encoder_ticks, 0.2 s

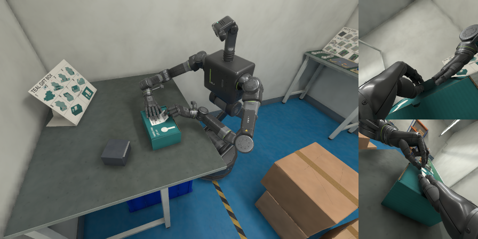R joints 56 40 -43 95 95 -62 -41, 529 -103 839, 9 32 -94, 25 91 33, 32, tips 55 104 75, 27 146 93, 4 156 99, -18 147 95, -40 123 86. L joints 52 35 -77 125 129 60 -85, 499 -3 919, 82 -41 -39, -40 7 -91, 0, tips 15 -37 125, 24 -52 125, 6 -50 126, -10 -42 59, -21 -40 54. Torso joints 197. Base. Camera 863 650 1569, -42 -60 -68, -83 56 2
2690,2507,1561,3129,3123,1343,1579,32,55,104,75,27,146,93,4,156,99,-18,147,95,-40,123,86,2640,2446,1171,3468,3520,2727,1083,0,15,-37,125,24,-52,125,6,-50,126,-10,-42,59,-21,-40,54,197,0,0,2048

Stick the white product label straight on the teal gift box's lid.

2695,2506,1551,3125,3112,1335,1587,17,55,103,75,26,140,99,5,150,105,-18,144,99,-40,123,86,2641,2447,1171,3470,3521,2727,1082,2,16,-36,124,24,-54,125,6,-53,126,-10,-41,59,-21,-40,54,197,0,0,2048
